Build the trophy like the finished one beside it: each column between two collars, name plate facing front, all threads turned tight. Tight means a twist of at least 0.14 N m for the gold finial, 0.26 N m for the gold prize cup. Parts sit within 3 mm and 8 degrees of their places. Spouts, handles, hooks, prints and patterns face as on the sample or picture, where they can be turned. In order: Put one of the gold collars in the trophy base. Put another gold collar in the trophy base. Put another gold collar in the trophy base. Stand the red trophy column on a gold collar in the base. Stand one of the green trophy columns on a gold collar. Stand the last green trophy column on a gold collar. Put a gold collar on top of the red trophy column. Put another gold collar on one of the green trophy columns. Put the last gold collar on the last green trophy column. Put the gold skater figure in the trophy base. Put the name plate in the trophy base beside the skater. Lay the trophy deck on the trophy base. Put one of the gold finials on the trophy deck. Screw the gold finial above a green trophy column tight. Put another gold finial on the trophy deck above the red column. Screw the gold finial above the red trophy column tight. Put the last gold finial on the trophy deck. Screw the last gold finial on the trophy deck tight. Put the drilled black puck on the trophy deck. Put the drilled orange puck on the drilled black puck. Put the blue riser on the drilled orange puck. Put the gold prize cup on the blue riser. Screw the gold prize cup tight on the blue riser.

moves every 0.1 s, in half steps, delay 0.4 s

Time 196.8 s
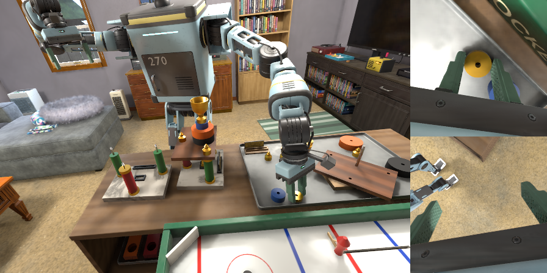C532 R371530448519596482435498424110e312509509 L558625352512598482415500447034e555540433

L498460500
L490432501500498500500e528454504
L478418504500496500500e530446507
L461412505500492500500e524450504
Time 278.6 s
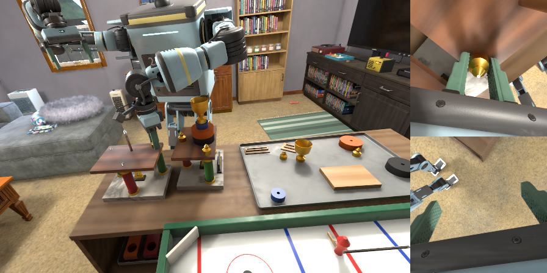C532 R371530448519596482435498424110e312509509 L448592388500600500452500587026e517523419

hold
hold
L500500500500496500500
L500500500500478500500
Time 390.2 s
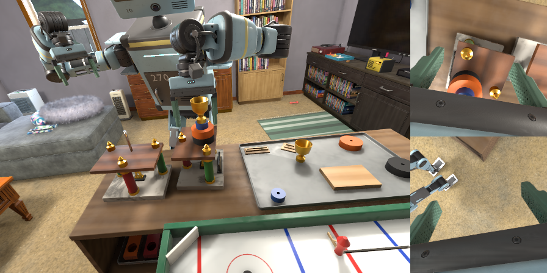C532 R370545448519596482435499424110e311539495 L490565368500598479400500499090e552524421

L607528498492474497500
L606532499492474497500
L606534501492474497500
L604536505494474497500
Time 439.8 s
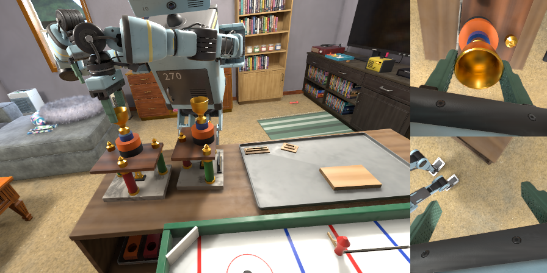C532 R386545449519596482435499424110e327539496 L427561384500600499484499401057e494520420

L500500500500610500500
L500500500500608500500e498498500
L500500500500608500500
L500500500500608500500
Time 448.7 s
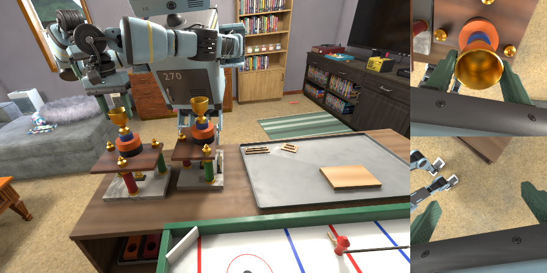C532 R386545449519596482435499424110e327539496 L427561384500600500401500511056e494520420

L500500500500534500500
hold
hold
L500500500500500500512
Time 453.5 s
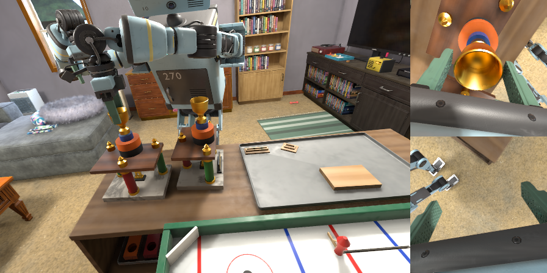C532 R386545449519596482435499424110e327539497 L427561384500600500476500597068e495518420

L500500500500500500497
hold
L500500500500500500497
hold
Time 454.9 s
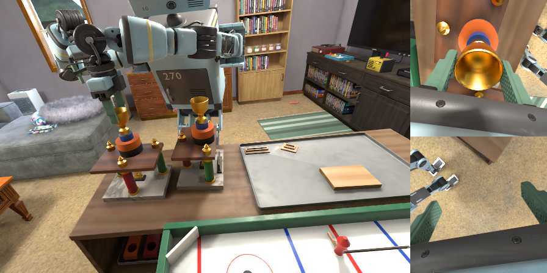C532 R386545449519596482435499424110e327539497 L427561384500600500508500600058e494519420

L500500498500608500500
L500500498500608500500
L500500498500606500500e502496502
L500500498500606500500
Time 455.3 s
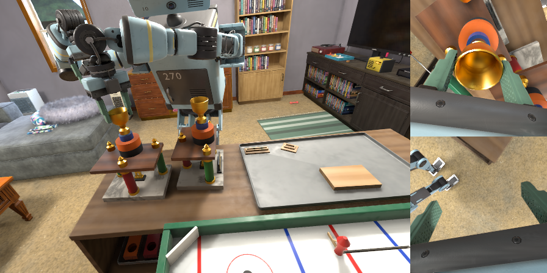C532 R386545449519596482435499424110e327539497 L427561385500600500576500565058e495519420

L500500498500606500500
L498500498500606500500
L498500498500608500500
L498500498500608500500
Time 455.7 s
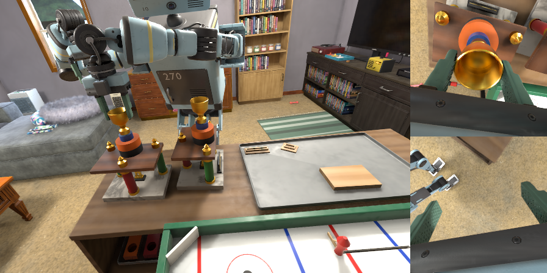C532 R386545449519596482435499424110e327539496 L427561385500600500600500492058e495519420

L498500498500608500500e498498500
L498500500500606500500
L498500500500606500500
L498500500500606500500e502496502
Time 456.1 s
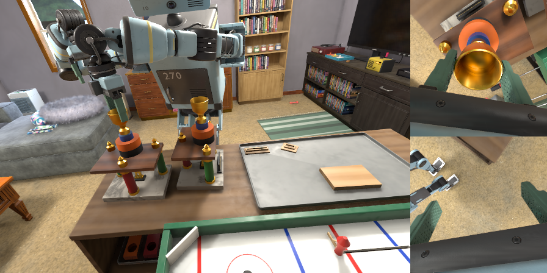C532 R386545449519596482435499424110e327539497 L427561385500600500564500423058e494520420

L498500500500608500500
L498500500500608500500
L498500500500608500500
L498500500500606500500
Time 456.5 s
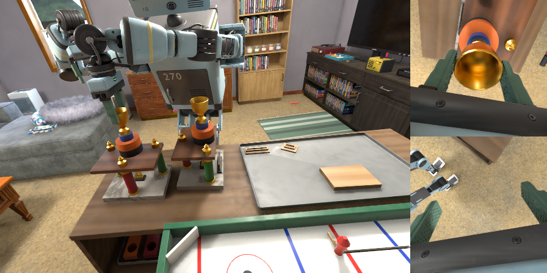C532 R386545449519596482435499424110e327539496 L427562384500600500491500400058e494521420

L498500500500606500500e500496500
L498500500500608500500
L500500500500608500500
L500500500500608500500
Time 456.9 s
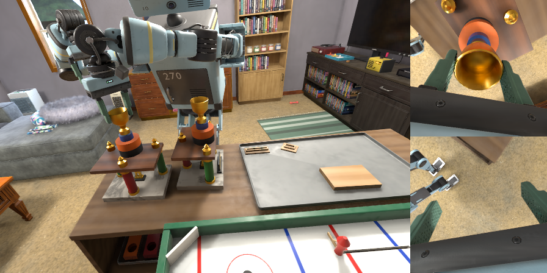C532 R386545449519596482435499424110e327539497 L427562384500600500422500437058e494521420

L500500500500606500500
L500500500500602500500e496496500
L500500500500584500500
L500500500500562500500
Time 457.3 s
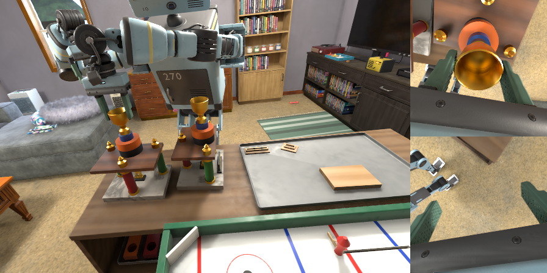C532 R386545449519596482435499424110e327539496 L427562384500600500401500511058e494521420

L500500500500534500500
hold
hold
L500500500500500500510
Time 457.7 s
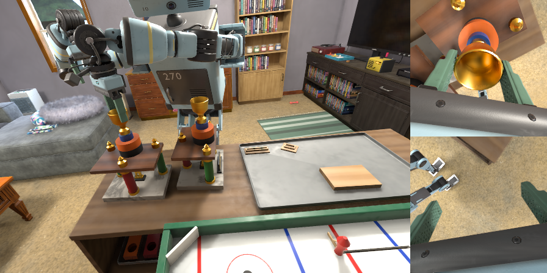C532 R386545449519596482435499424110e327539496 L427562384500600500433500574058e494521420

hold
hold
hold
L500500500500496500500
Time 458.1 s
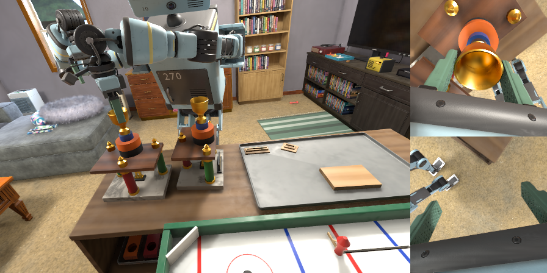C532 R386545449519596482435499424110e327539496 L427562384500600500445500583058e494521420

L500500500500478500500
L500500500500454500500
L500500500500426500500
L500500500500406500500e498494500
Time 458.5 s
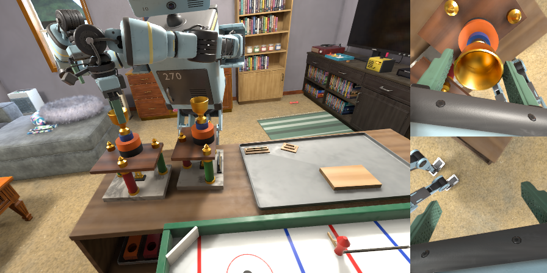C532 R386545449519596482435499424110e327539496 L427562384500600500444500583068e494521420

L500500500500396500500
L500498500500394500500
L500500500500394500500
L500500500500392500500e502494502
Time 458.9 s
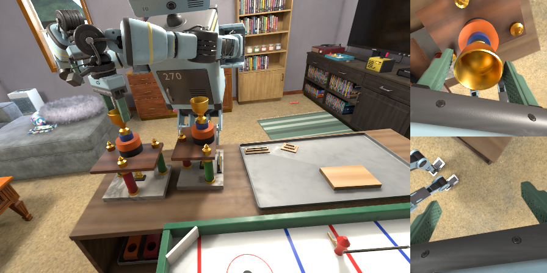C532 R386545449519596482435499424110e327539496 L427562384500600500416500554068e494521420

L500500500500392500500
L500498500500394500500
L500502500500394500500
L500500500500394500500e502496500
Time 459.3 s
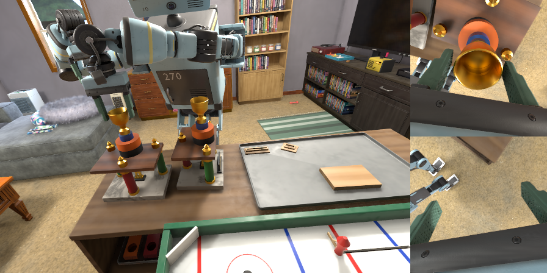C532 R386545449519596482435499424110e327539496 L427562384500600500402500478068e494521420

L500500500500394500500
L502500500500392500500
L500498500500392500500
L500500500500394500500e502496502
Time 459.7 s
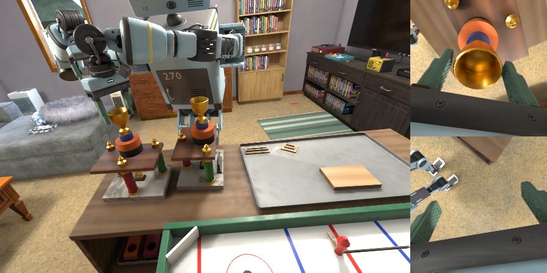C532 R386545449519596482435499424110e327539497 L427562384500600500447500415068e494520420

L500500500500394500500
L500500500500394500500
L500502500500394500500
L500500500500394500500e502496500
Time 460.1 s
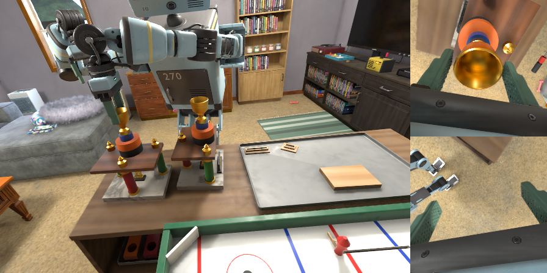C532 R386545449519596482435499424110e327539496 L427561384500600500523500403068e494520420

L500500500500392502500
L500500500500392502500
L500498500500394500500
L500500500500394500500e500492502
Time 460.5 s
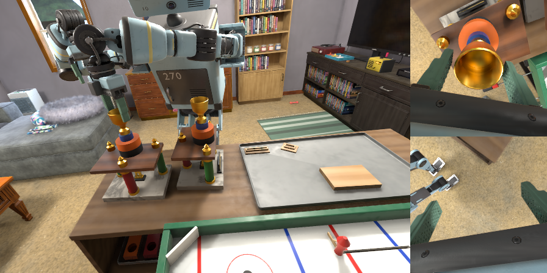C532 R386545449519596482435499424110e327539497 L427562384500600500585500448068e494520420

L500500500500392500500
L500500500500392500500
L500504502500394500500
L500500500500394500500
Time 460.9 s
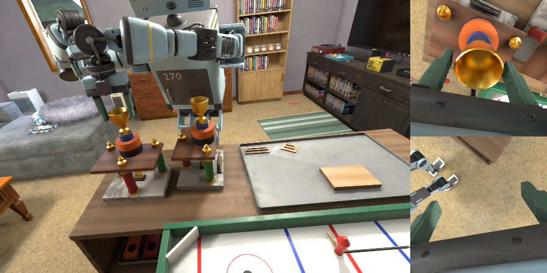C532 R386545449519596482435499424110e327539496 L427562384500600500597500524068e494520420

L500498498500394500500e502494502
L500500500500398500500
L500498500500414500500
L500500500500438500500
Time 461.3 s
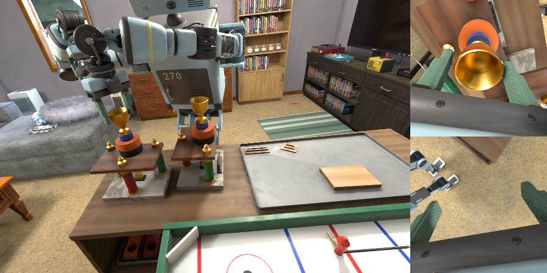C532 R386545449519596482435499424110e327539497 L427562385500600500551500586068e494519420

L500500500500468500500
L500502502500490500500
L500500500
L500500500500500500497
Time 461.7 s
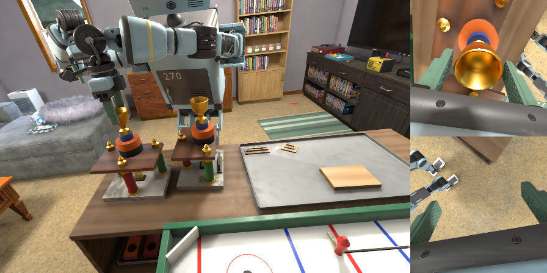C532 R386545449519596482435499424110e327539497 L427561384500600500485500599068e494519420

L500500500500500500496
hold
L500500500500500500497
hold
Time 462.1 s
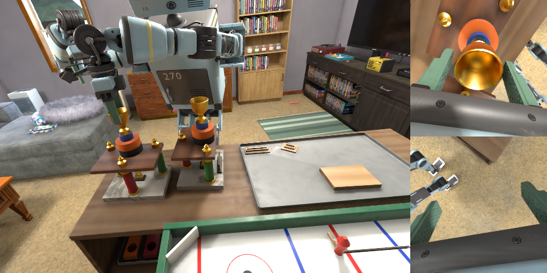C532 R386545449519596482435499424110e327539497 L427562384500600500476500597066e494519420

L500500500500500500497
hold
L500500500500500500497
hold
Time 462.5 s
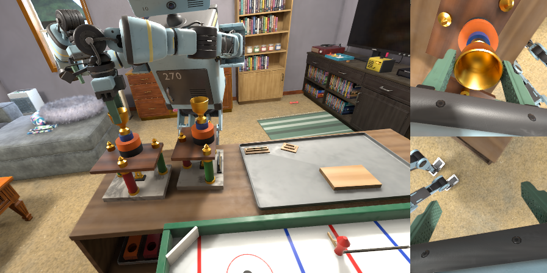C532 R386545449519596482435499424110e327539497 L427562384500600500476500597061e494519420

hold
L500500500500504500496
L500500500500522500509
L500500500500542500500
L500500500500568500500e500498500
L500500500500590500500
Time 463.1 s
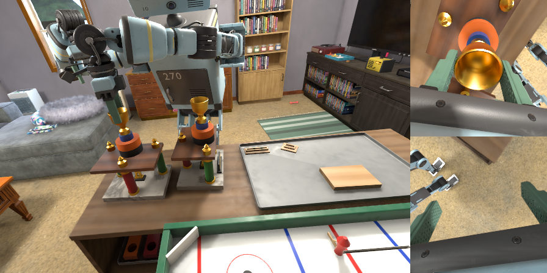C532 R386545449519596482435499424110e327539497 L427562384500600500476500597057e494519420

L500500500500598500500
L500500500500600500500e500498500
L500500500500600500500
L500500500500600500500
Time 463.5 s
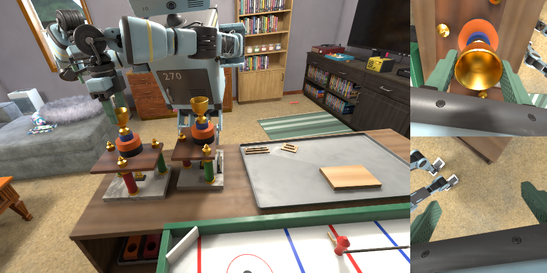C532 R386545449519596482435499424110e327539496 L427562384500600500515500599057e494519420

L500500498500600500500
L500500498500598500500
L500500498500580500500e500498500
L500500498500558500500
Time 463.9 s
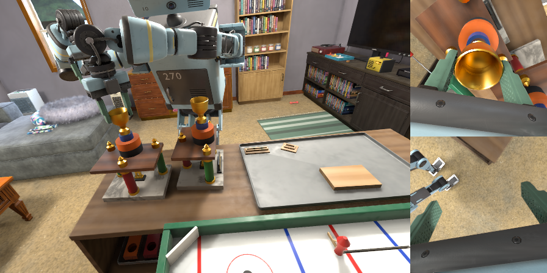C532 R386545449519596482435499424110e327539496 L427562385500600500577500563057e495519420

L500500498500530500500
L500500498500510500500
hold
hold
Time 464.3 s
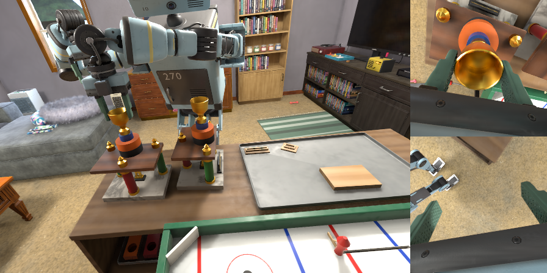C532 R386545449519596482435499424110e327539496 L427562385500600500600500504057e495520420

L500500498500520500500
L500500498500546500500
L500500498500574500500
L498500498500590500500e496498502
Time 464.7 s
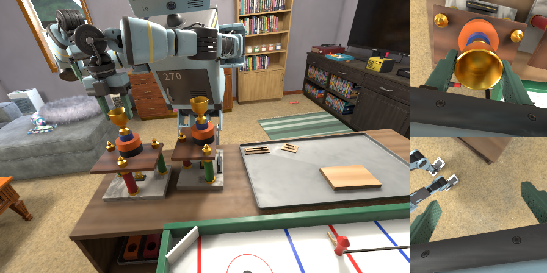C532 R386545449519596482435499424110e327539496 L427562385500600500600500495057e495520420

L498500498500582500500
L498500498500560500500
L498500500500532500500
L498500500500512500500
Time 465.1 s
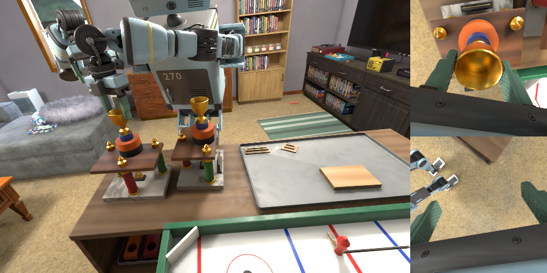C532 R386545449519596482435499424110e327539496 L427562385500600500590500456057e495520420

hold
hold
L498500500500520500500
L498500500500546500500
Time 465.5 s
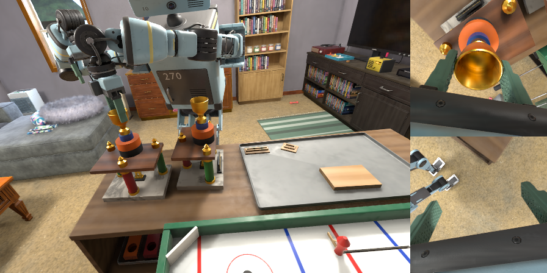C532 R386545449519596482435499424110e327539496 L427562385500600500568500426057e495520420

L498500500500574500500e500496502
L498500500500590500500
L498500500500582500500
L498500500500562500500
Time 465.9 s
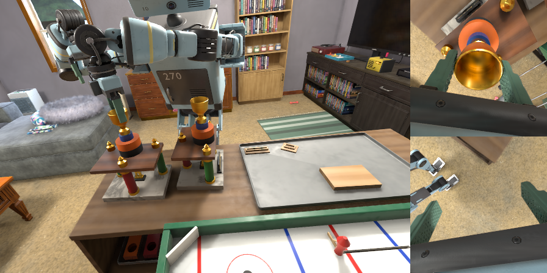C532 R386545449519596482435499424110e327539496 L427562385500600500559500419057e495520420

L498500500500534500500
hold
hold
L498500500500520500500
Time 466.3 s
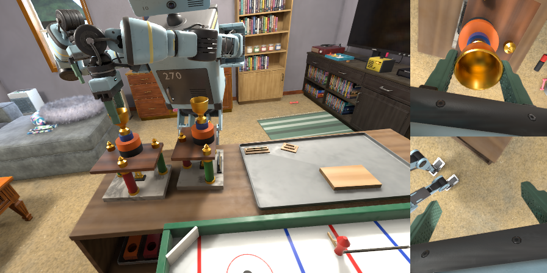C532 R386545449519596482435499424110e327539497 L427562384500600500505500400057e495520420

L498500500500546500500
L498500500500574500500
L498500500500590500500e500496500
L498500500500582500500
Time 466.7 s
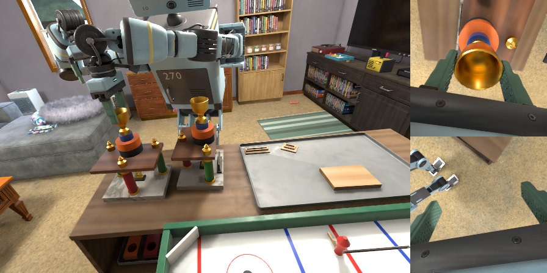C532 R386545449519596482435499424110e327539497 L427562384500600500493500400057e495520420

L498500500500562500500
L498500500500534500500
hold
hold
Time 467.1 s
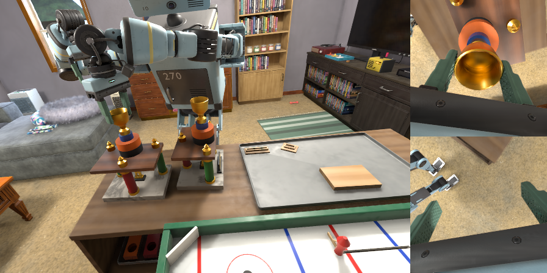C532 R386545449519596482435499424110e327539497 L427562384500600500442500419057e495521420

L498500500500522500500
L498500500500546500500
L498500500500572500500
L498500500500590500500e502496502
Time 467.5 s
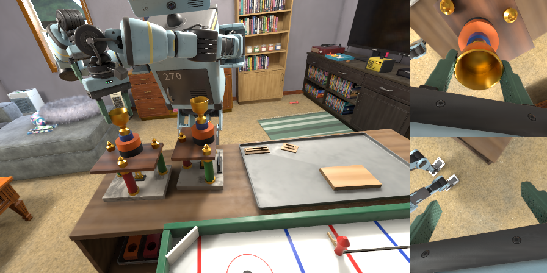C532 R386545449519596482435499424110e327539496 L427562384500600500426500433057e494521420

L500500500500582500500
L500500500500562500500
L500500500500534500500
hold
